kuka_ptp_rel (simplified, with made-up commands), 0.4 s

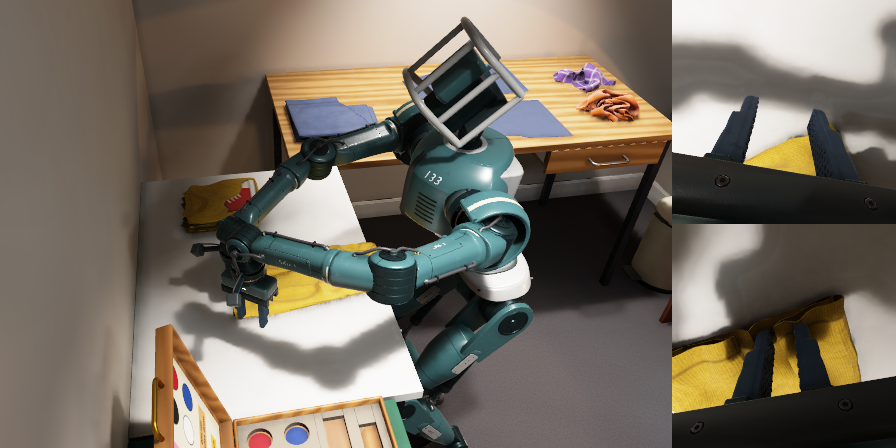R joints 90 -13 -108 33 95 -90 -136, 576 2 25, 2 -25 -97, 2 -97 25, 19. L joints 106 31 -110 75 106 -84 -89, 554 196 101, -1 1 -100, 78 -63 -2, 45. Torso joints 300. Base. Camera 617 1120 1100, -20 -76 -63, -97 22 4

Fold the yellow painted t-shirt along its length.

R: PTP_REL {A1 2.84, A2 3.74, A3 0.67, A4 5.79, A5 4.01, A6 2.30, A7 3.85}
R: GRIP(23.3)
L: PTP_REL {A1 -0.03, A2 0.02, A3 -0.16, A4 0.05, A5 0.03, A6 0.20, A7 -0.01}
SET_torso({t1 1.2})
